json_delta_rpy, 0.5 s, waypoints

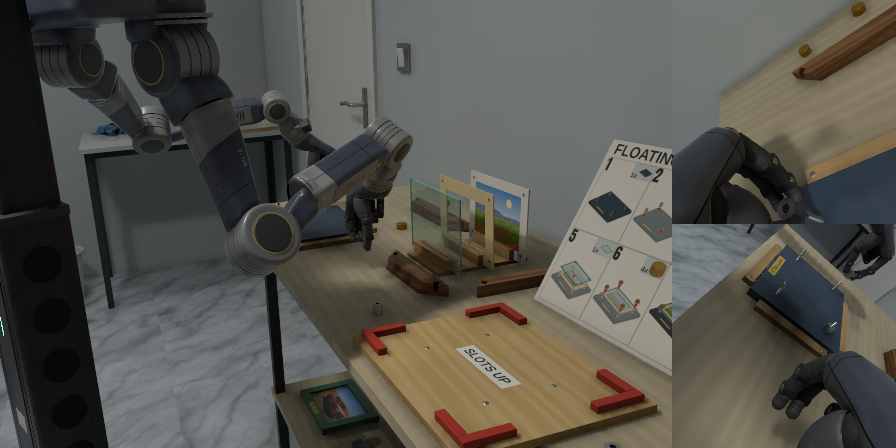R 423 -239 72, 1 0 -100, 42 91 1, 39, tips 15 20 124, 24 74 125, 6 74 125, -10 40 66, -21 39 59. L 649 133 86, 0 0 -100, -98 20 0, 8, tips 15 -33 124, 24 -55 126, 6 -56 125, -10 -43 56, -22 -42 51. Base. Camera -408 -1115 463, 63 72 -28, 74 -67 -5

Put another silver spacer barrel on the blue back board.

{"right": {"position": {"x": -116.1, "y": -153.6, "z": -22.8}, "rotation": {"roll": 0.1, "pitch": 0.6, "yaw": 29.5}, "thumb": {"thumb_x": 0.1, "thumb_y": -0.7, "thumb_z": -0.1}, "middle": {"middle_x": 0.0, "middle_y": 0.1, "middle_z": 0.0}, "ring": {"ring_x": 0.0, "ring_y": 0.1, "ring_z": -0.1}, "little": {"little_x": 0.6, "little_y": -0.5, "little_z": 0.4}}, "left": {"position": {"x": 0.0, "y": -0.3, "z": 0.2}, "grip": 0.00, "thumb": {"thumb_x": 1.4, "thumb_y": -21.1, "thumb_z": -7.1}, "index": {"index_x": -2.4, "index_y": 11.9, "index_z": -4.9}, "middle": {"middle_x": -0.1, "middle_y": 10.0, "middle_z": -5.1}, "ring": {"ring_x": -0.2, "ring_y": 0.3, "ring_z": -0.1}, "little": {"little_x": 0.4, "little_y": 0.0, "little_z": 0.0}}}
